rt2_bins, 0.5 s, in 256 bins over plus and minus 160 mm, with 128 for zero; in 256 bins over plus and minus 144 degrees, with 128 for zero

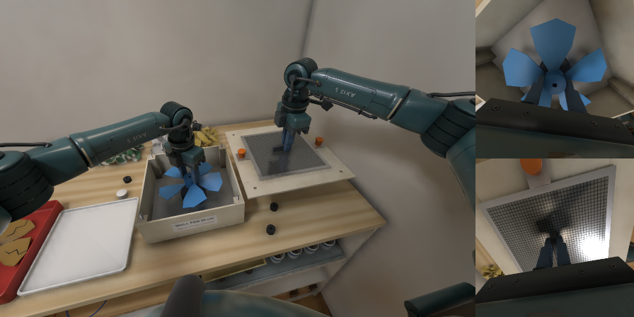R 534 -266 187, 0 0 -100, -100 -1 0, 9. L 551 36 104, 0 1 -100, -71 -71 -1, 41. Base. Camera 112 -19 532, 74 -17 -65, -22 -98 0

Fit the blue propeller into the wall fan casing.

0 128 128 128 128 128 128 255 128 128 109 128 128 128 183 128 128 128
